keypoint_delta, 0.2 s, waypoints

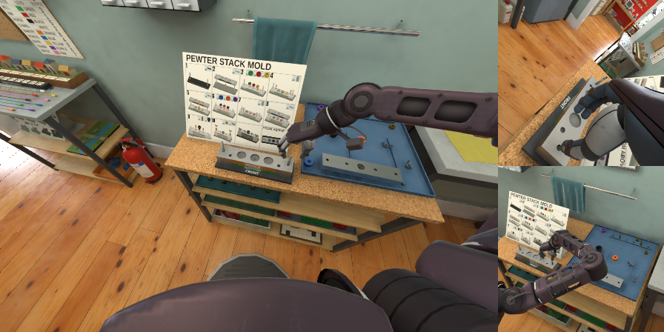R 126 370 298, -1 100 1, -99 -1 16, 38, tips 13 14 105, 20 64 105, 5 65 105, -9 34 56, -18 33 50. Base. Camera 509, 0 82 57, 100 0 0

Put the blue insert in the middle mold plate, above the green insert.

R509495506502501490498501512t500500500i500500500m499500500r500500500l500500500 B500500500
